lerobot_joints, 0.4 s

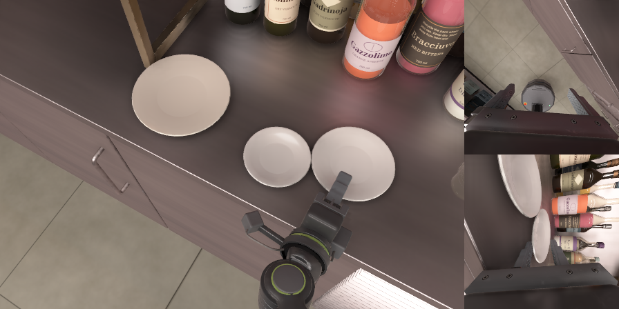R joints -12 34 81 -49 -36 8, 428 -628 32, 65 -69 -32, 22 -23 95, 37. L joints 59 -14 58 -1 -113 23, 625 -2 213, 0 0 -100, 0 -100 0, 110. Torso joints 900. Camera 245 -419 628, 44 -9 -89, -27 -96 -3
{"right_j1.pos": -12.2, "right_j2.pos": 34.1, "right_j3.pos": 80.6, "right_j4.pos": -49.2, "right_j5.pos": -35.9, "right_j6.pos": 7.9, "right_grip.pos": 34, "left_j1.pos": 58.5, "left_j2.pos": -13.8, "left_j3.pos": 57.6, "left_j4.pos": -1.3, "left_j5.pos": -113.3, "left_j6.pos": 23.2, "left_grip.pos": 100, "t1.pos": 899.7}

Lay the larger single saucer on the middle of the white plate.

{"right_j1.pos": -10.7, "right_j2.pos": 34.5, "right_j3.pos": 78.1, "right_j4.pos": -49.3, "right_j5.pos": -34.8, "right_j6.pos": 8.4, "right_grip.pos": 34, "left_j1.pos": 58.7, "left_j2.pos": -13.8, "left_j3.pos": 57.2, "left_j4.pos": -1.2, "left_j5.pos": -113.1, "left_j6.pos": 23.3, "left_grip.pos": 100, "t1.pos": 899.6}
